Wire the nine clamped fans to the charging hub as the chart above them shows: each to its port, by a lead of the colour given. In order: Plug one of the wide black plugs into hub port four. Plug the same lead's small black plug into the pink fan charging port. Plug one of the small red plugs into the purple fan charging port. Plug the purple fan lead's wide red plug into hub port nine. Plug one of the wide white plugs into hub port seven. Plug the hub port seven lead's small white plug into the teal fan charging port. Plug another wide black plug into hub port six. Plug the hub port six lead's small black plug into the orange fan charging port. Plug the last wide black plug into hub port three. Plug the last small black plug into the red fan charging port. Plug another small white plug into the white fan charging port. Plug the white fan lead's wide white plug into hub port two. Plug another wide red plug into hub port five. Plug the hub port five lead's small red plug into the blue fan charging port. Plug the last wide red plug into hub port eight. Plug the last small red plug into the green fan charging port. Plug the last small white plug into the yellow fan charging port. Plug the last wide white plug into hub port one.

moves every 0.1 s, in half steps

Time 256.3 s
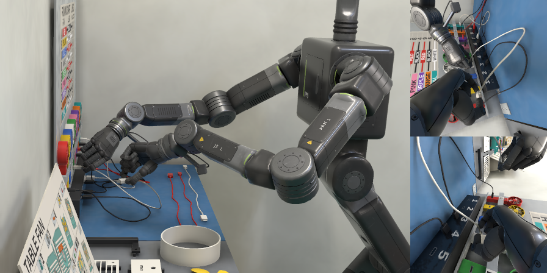C513 R418621658425564485520500402003t517533606i518560608m507543574r490540566l479539559e514585727 L452616618432564464547501412006t517468607i518440608m506454563r490457555l478458550e554588564

Ri501495500
Rt500502500
hold
Rt501502500i500499500
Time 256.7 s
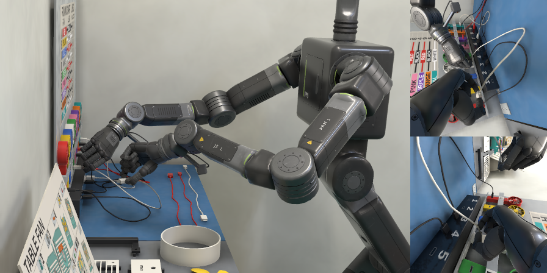C513 R418621658425564485520500402000t517536606i519557608m507543574r490540566l479539559e514585727 L452616618432564464547501412006t517468607i518440608m506454563r490457555l478458550e554588564

Rt501499500i500498499m500500499
Rt501503498i501494497m500500498r500501498l500500499
Rt500499500i500499500m499500500r499500500l500500501
Rt500503499i500497499m500500499r500500499l500500499 Lt499493496i503512491
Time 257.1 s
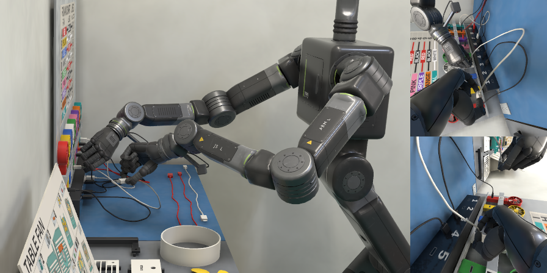C513 R418621658425564485520500402000t518537605i519554607m506543573r490540565l479539559e514585727 L452616618432564464547501412006t517468607i518440608m506454563r490457555l478458550e554588564

Rt499501501i499503501m500500501r500500501l500500501
R498496500t499501501i499503501
R494496501t499501501i499504501 Li500511493
R490494499i500501501
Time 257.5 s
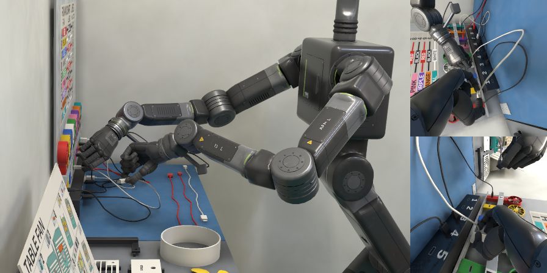C513 R417621658425564485520500402000t517538606i518557608m506543574r490540566l479539560e513584726 L452616618432564464547501412005t516468607i521441607m506454563r490457555l478458550e554588564

R488496502
R486494502i500499500
R484492502t499499501
R482490500i500499500
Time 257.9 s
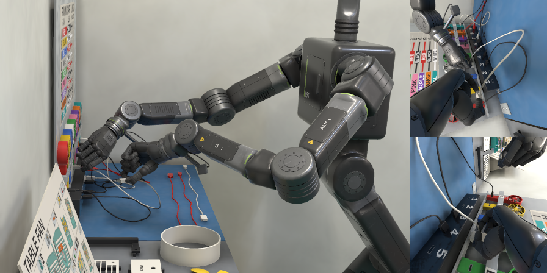C513 R416621658425564485520500402000t518539606i519557608m506543574r490540566l479539560e512583724 L452616618432564464547501412006t515468607i518440607m506454563r490457555l478458550e553588564

R484492498t498499502
R484498500t498500501i500499500
R486500500t498503499i500497499m500500498r500500498l500500498
R486498502t499505498i501494498m500500497r500500497
